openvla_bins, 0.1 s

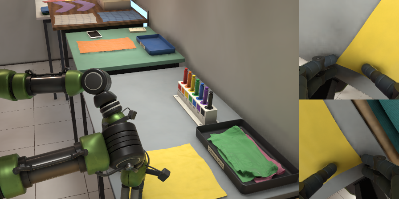R -35 260 842, 0 89 45, -24 44 -86, 39, tips 0 -29 145, 12 28 147, -12 27 147. L -96 171 1016, 0 89 46, 72 32 -61, 39, tips 0 29 145, 12 -28 147, -12 -27 146. Base. Camera 634, 0 -89 -46

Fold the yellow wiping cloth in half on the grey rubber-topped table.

128 129 128 128 128 128 79 128 128 128 128 128 128 128 128 128 128 129 128 128 128 128 79 128 128 128 128 128 128 128 128 128 128 128 128
